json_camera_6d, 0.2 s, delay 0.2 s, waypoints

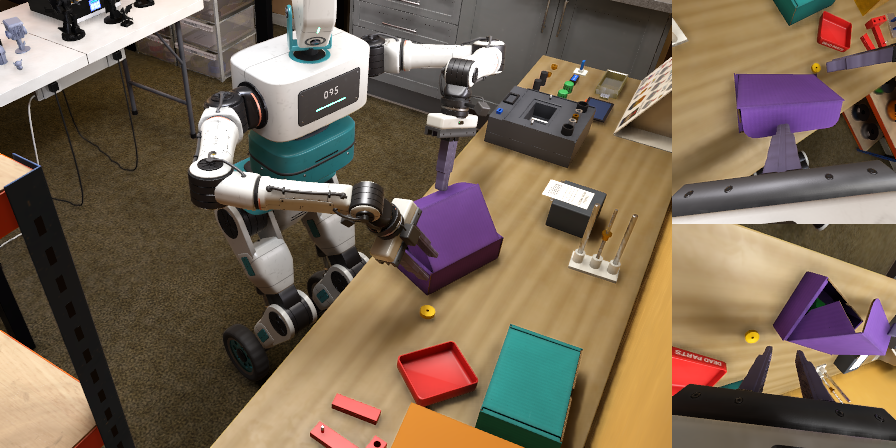R 193 85 1369, 53 49 69, 41 -86 30, 43. L 248 -92 1504, -11 94 31, -75 13 -65, 0. Base. Camera 1064, 2 -76 -65
{"right": {"position": [0.193, 0.085, 1.369], "rotation": [-0.742, -0.130, 0.657, 0.413, -0.861, 0.296], "gripper": 0.043}, "left": {"position": [0.248, -0.092, 1.504], "rotation": [0.649, 0.311, -0.694, -0.752, 0.125, -0.647], "gripper": 0.000}, "base": [0.000, 0.000, 0.000]}

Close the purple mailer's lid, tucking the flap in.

{"right": {"position": [0.272, 0.049, 1.415], "rotation": [-0.831, -0.114, 0.544, 0.250, -0.951, 0.184], "gripper": 0.110}, "left": {"position": [0.248, -0.092, 1.503], "rotation": [0.655, 0.311, -0.689, -0.747, 0.127, -0.652], "gripper": 0.000}, "base": [0.000, 0.000, 0.000]}
